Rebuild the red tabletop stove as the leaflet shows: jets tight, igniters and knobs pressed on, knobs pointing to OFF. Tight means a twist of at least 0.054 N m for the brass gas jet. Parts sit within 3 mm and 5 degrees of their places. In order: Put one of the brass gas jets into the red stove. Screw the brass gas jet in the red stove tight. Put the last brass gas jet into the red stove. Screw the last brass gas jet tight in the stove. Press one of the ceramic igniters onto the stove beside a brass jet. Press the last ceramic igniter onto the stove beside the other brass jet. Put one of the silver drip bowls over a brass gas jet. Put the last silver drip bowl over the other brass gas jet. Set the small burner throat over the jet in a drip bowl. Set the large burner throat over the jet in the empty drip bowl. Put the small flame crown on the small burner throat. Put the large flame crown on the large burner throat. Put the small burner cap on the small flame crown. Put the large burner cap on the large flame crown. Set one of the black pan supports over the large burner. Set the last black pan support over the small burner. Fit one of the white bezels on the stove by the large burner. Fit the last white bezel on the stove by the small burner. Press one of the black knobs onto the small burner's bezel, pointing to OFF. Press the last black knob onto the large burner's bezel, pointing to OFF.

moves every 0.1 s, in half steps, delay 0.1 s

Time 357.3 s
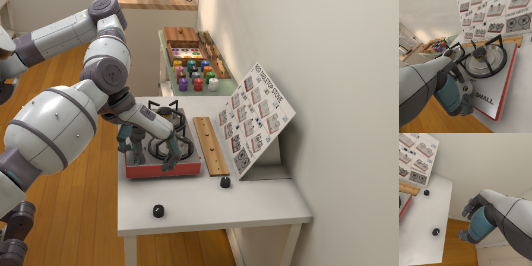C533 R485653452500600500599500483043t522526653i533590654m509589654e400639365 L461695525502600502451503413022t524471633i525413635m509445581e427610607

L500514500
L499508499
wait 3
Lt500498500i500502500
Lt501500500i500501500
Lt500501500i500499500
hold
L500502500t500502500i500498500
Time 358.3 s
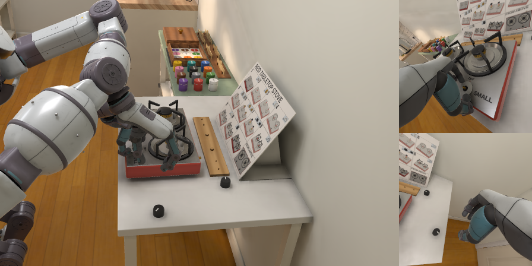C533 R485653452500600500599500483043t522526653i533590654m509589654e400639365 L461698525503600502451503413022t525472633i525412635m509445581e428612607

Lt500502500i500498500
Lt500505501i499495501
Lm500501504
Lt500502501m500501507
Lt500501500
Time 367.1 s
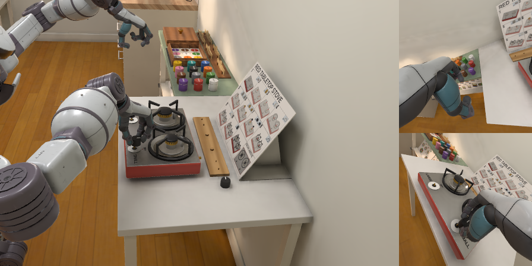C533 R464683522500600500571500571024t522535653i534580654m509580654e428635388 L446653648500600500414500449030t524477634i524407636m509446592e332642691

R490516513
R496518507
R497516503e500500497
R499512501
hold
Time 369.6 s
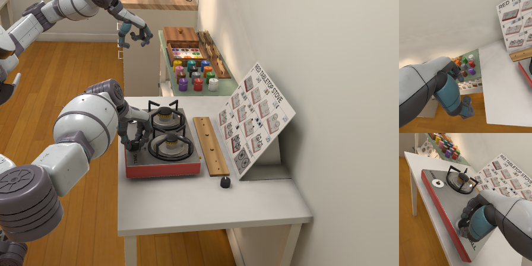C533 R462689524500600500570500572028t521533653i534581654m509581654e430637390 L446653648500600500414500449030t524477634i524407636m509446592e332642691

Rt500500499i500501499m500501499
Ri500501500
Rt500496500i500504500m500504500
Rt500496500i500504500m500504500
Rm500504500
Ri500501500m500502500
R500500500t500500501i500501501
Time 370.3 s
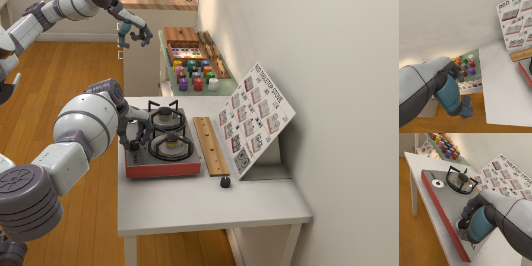C533 R462688524500600500570500572037t521529652i534586654m509586654e430637390 L446653648500600500414500449030t524477634i524407636m509446592e332642691

R500498500
R500490500
R500476500
R504458499t500497500i500503500m500503501e494478497
R509446497e494472503
R527440493t500498500m500503500e494476500
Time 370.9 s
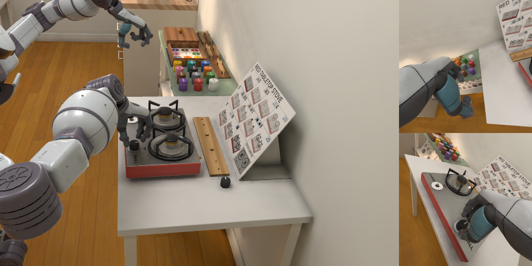C533 R463684524500600500570500572038t521528653i534587655m509587654e429635390 L446653648500600500414500449030t524477634i524407636m509446592e332642691

R555440485500502500500e497484503
R581450480500504500500e500490503
R594468475e504496507
R601486474500504500500e507504507
R602494473500504500500e511508511
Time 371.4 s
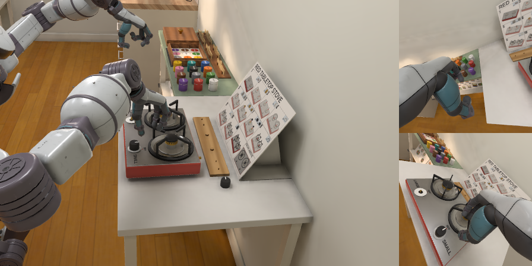C533 R478670520500600500571500571043t521526653i534590655m509590654e429631391 L446653648500600500414500449030t524477634i524407636m509446592e332642691

R599504473499504499500e513512510
R599510473500504497500e514514511
R601516474500504497500e517510517
R598522474499504499500e520514520
R598530474499504499500e521518521
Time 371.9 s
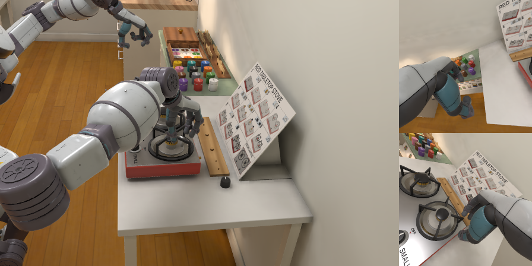C533 R507671512499600500573500568043t521526653i534590655m509590654e434634395 L446653648500600500414500449030t524477634i524407636m509446592e332642691

R596534475e520520520
R594540475500504497500e522522523
R589546477e522518523
R581556480501504499500
R567564482
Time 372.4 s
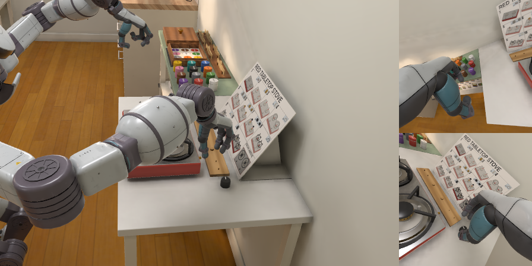C533 R530680506499600500575501566043t521526653i534590655m509590654e439638401 L446653648500600500414500449030t524477634i524407636m509446592e332642691

R547560488
R524548493
R509528497
R500512500
hold
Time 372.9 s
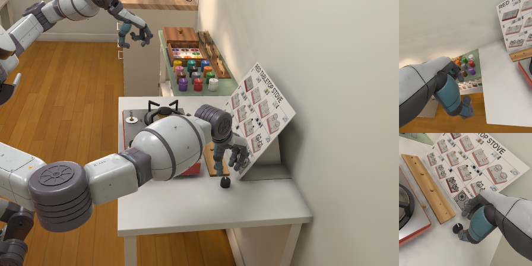C533 R541693503499600500576500565043t521526653i534590655m509590654e442645404 L446653648500600500414500449030t524477634i524407636m509446592e332642691

R500502500
hold
hold
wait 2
R500518500
R500538500
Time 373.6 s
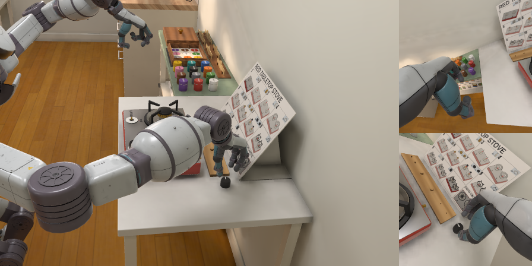C533 R541693503500600500576500565043t521526653i534590655m509590654e442645404 L446653648500600500414500449030t524477634i524407636m509446592e332642691

R500550497
R501546499t500503500i500497500m500499500
R500536500t500502500i500499500e500506500
R500524500t501507499i499496499m500497499e500502500
R500510500t500502500i500498500m500499500
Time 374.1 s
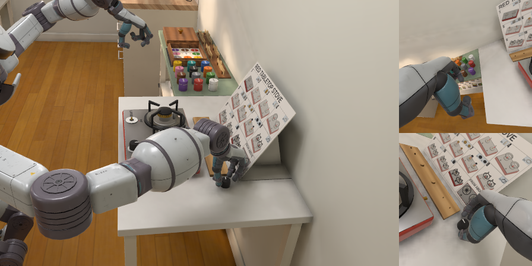C533 R541704502500600500576500565040t521528653i534588655m509589654e442649403 L446653648500600500414500449030t524477634i524407636m509446592e332642691

Rt500504500i500495500m500496500
Rt500503500
Rt500504500i500495500m500496500
Rt500504500i500495500m500496500
Rt500499500i500499500m500496500
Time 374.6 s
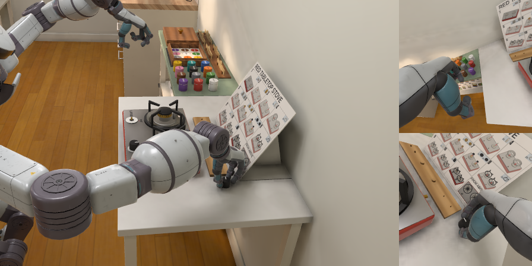C533 R541705502500600500576500565029t522534653i534582655m509584654e442649403 L446653648500600500414500449030t524477634i524407636m509446592e332642691

Rm500496501
Rm500496501
Rt501512498i499493499m500497499
Rt501521495i498489498m500494497
Rt501515496i499493498m500497497
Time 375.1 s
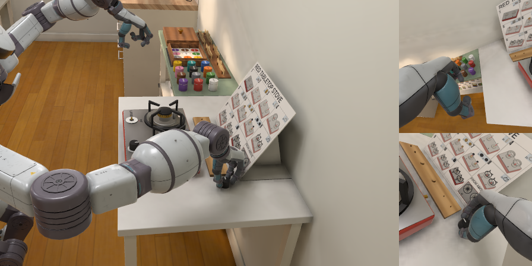C533 R541705502500600500576500565026t522534653i534580655m509580655e442649403 L446653648500600500414500449030t524477634i524407636m509446592e332642691

Rt501516496i499492497m500494497
Rt502518495i499490497m499493497
R500498500t502519495i498489497m499491497
R499482501t502521494i498488497
R497462503500502500500m500491497
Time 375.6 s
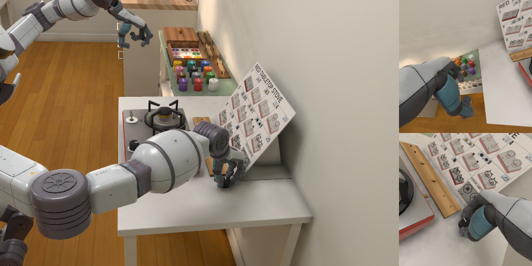C533 R541705502500600500576500565024t521535653i534580655m508581654e442649403 L446653648500600500414500449030t524477634i524407636m509446592e332642691

R487436510499506499500t503522494
R476416518499512499500i498488496m500491496
R459410529500520500500t503523493i498487496m500490496
R444416540500526500500t503526492i498486496m500488496e493444504 Le500500500
R433430549500530500500t503528490i498485495m500488495e496442510
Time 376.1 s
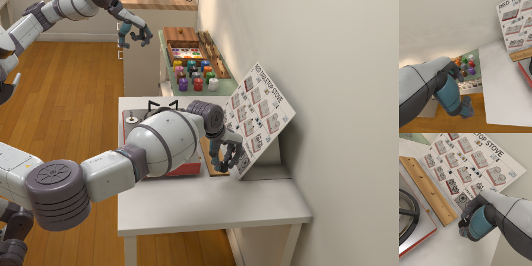C533 R536689506500600500581500558024t521536653i534580655m509581654e441642403 L446653648500600500414500449030t524477634i524407636m509446592e332642691

R426438553500534500500
R420450556499536501500t503528491
R417456561499536501500m499487495
R415464564499538501500
R413470563500540500500e514446554
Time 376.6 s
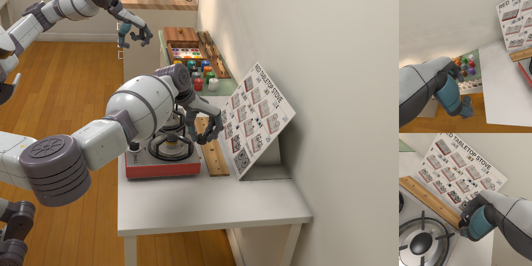C533 R516673520500600500595500530023t521536653i535579654m509581654e441629407 L446653648500600500414500449030t524477634i524407636m509446592e332642691

R412476564499540501500e515442564
R410482566499540501500
R410488566499540501500
R410492566499540501500
R410498566497542503500
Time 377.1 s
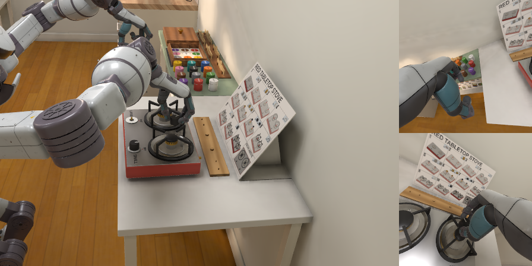C533 R493667537501600501600499493023t521536653i535579654m508581654e445616424 L446653648500600500414500449030t524477634i524407636m509446592e332642691

R409502567497542503500e517460609
R409508567499540501500e513464613
R409514567499540501500e510470616
R410524566497540503500e509480620
R413532563497538503500e497472620
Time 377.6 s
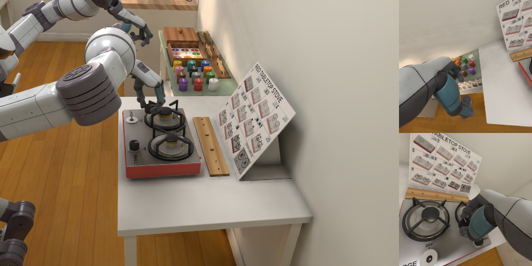C533 R466669556501600501588499453023t521536653i535579654m508581654e449605457 L446653648500600500414500449030t524477634i524407636m509446592e332642691

R423548556499534504500e489470609
R436554546500528503500e492488595
R460552528500518503500e502510562
R481540513500508503500
R496522504
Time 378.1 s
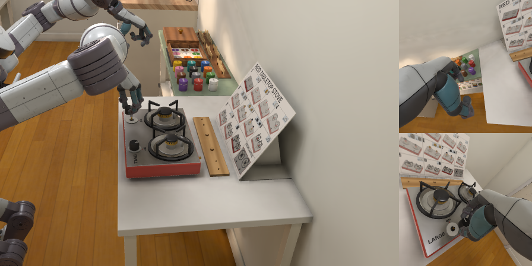C533 R451680567501600500574499433023t521536653i535579654m508581654e448602476 L446653648500600500414500449030t524477634i524407636m509446592e332642691

R500508500
R500502500
hold
hold
R500500500 L500500500
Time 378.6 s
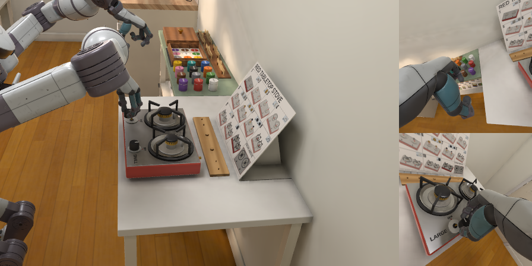C533 R450683567500600500574500433023t521536653i535579654m508581654e449604477 L446653648500600500414500449030t524477634i524407636m509446592e332642691

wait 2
R507502510
R513506519
R511516520
R508520514500498500500
R503520506
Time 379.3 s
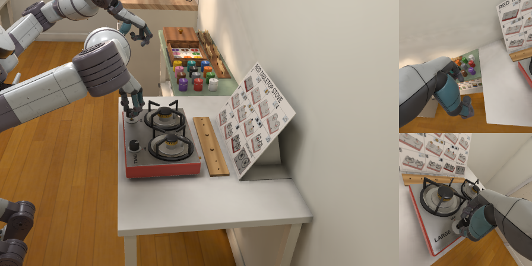C533 R452684570500600500574500433023t521536653i535579654m508581654e450605480 L446653648500600500414500449030t524477634i524407636m509446592e332642691

R501512501
R500506500
hold
hold
hold
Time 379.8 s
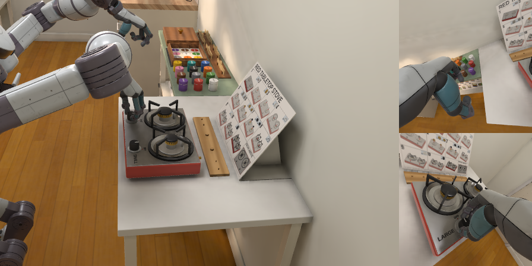C533 R453687571500600500575500433023t521536653i535579654m508581654e450607481 L446653648500600500414500449030t524477634i524407636m509446592e332642691

R500508500
R500516500
R500520500
R499520499
R500522500
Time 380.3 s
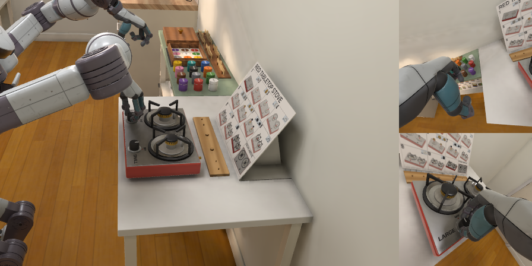C533 R452689571500600501574500433023t521536653i535579654m508580653e451608481 L446652648500600500414500449030t524477634i524407636m509446592e332642691

R500518500
R500512500
R500506500
R500500500
R500496500
R500496500
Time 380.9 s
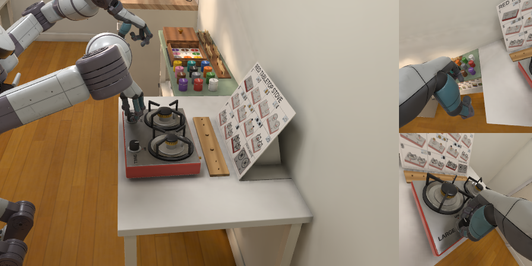C533 R453689571500600500575500433023t521536653i535579654m508580654e451608481 L446653648500600500414500449030t524477634i524407636m509446592e332642691

R500496500
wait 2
Rt501515496i498493498m500494498
Rt500501500i500499500m500499500
R500494500t500499500i500501500m500501500
hold
Rt500500499i500501499m500501499
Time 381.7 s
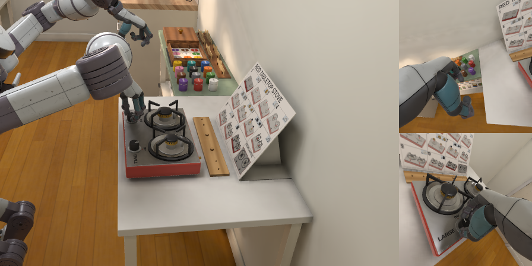C533 R453688571500600500575500433027t521534653i535581655m508582654e451608481 L446653648500600500414500449030t524477634i524407636m509446592e332642691

Ri500501500
Rt500496500i500505500m500505500
Rt500494500i499507500m500507500
Ri499505500m501505500
Rt501498500i499502500m501501500
hold
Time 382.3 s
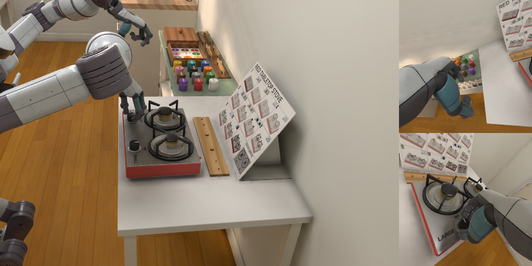C533 R453688571500600500575500433039t521528653i534588654m509588654e451608481 L446653648500600500414500449030t524477634i524407636m509446592e332642691

hold
R500492500
R500476500
R501458493t500496500i500504500m500504500
R504448482499498499500t500492500i500508500m500508500e486468477
R512446461500494500500t500489500i500511500m500510500e486466449
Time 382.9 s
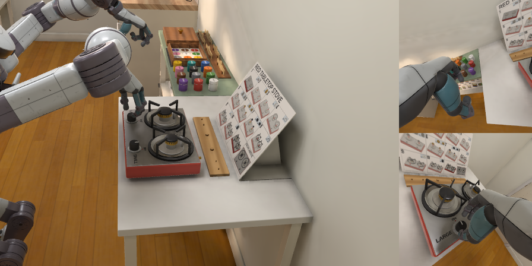C533 R453680569500600500575500434046t521525653i534591654m509592654e449603478 L446653648500600500414500449030t524477634i524407636m509446592e332642691

R518446435500492500500t500489500i500511500m500511500
R525450414500490500500t500489500i500511500m500511500
R526456407500488500500t500489500i500511500m500511500
R526462404499486501500t500489500i500511500m500511500
R526466404499486501500t500492500e477496382
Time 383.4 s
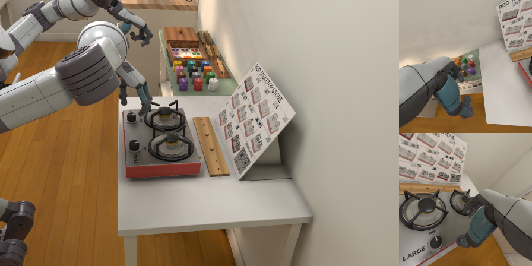C533 R459668548500600500581500442082t521507653i534610655m509609654e446599451 L446653648500600500414500449030t524477634i524407636m509446592e332642691

R528468406500488500500e471498385
R526468404500488500500
R526472401500488500500
R529474401499486499500
R529476401497486500500e456520392
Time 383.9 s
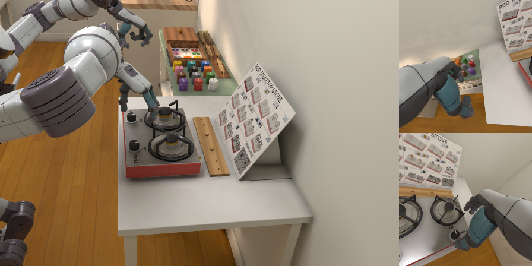C533 R465660525500600501587500451089t521503653i534613654m509613654e439601426 L446653648500600500414500449030t524477634i524407636m509446592e332642691

R528478403499488501500e451524393
R526478401500488500500e449532396
R526478401500486500500e454552402
R528480400500486500500e457566408
R531484400500488500500e454566413
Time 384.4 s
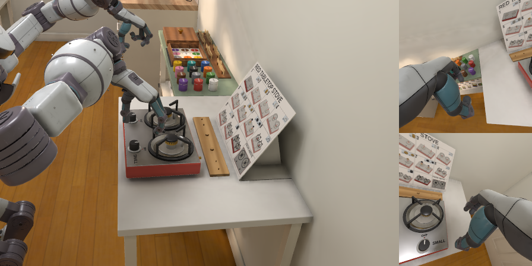C533 R473654495500600500593501464089t521503653i534613654m509613654e424614393 L446653648500600500414500449030t524477634i524407636m509446592e332642691

R529486401499488499500e454570419
R526486401499488499500
R528488400500488500500
R528490400500486500500e441554437
R528496403500486500500e447558446
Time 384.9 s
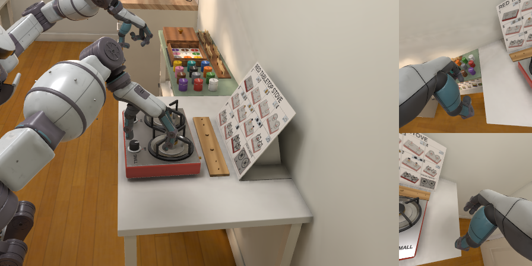C533 R481650469500600500597500476089t521503653i534613654m509613654e410630374 L446653648500600500414500449030t524477634i524407636m509446592e332642691

R526500407500488500500
R522506425499490499500
R513514451499494499500
R506514475
hold
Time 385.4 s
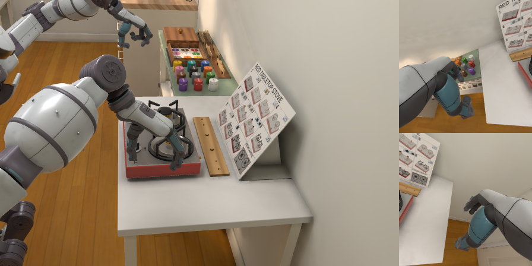C533 R485652452500600500599500483089t521503653i534613654m509613654e400639365 L446653648500600500414500449030t524477634i524407636m509446592e332642691

hold
hold
hold
hold
hold
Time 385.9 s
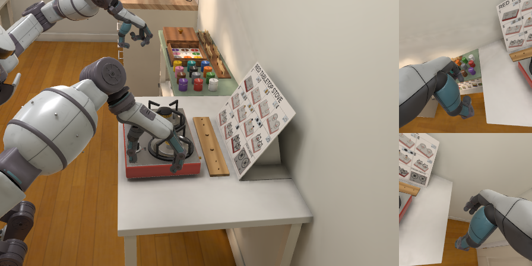C533 R485652452500600500599500483089t521503653i534613654m509613654e400639365 L446653648500600500414500449030t524477634i524407636m509446592e332642691

hold
hold
hold
hold
hold
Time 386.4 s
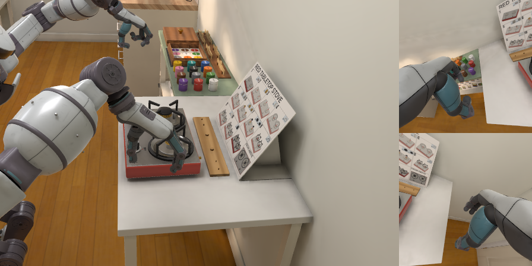C533 R485652452500600500599500483089t521503653i534613654m509613654e400639365 L446653648500600500414500449030t524477634i524407636m509446592e332642691

done
